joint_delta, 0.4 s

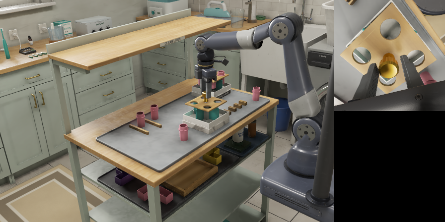R joints -7 25 75 -1 80 120, 512 31 156, 0 0 -100, -92 40 0, 39. Torso joints 367. Base. Camera -414 1158 761, 65 -63 -42, -71 -70 -5

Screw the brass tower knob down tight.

R498499502497496008500
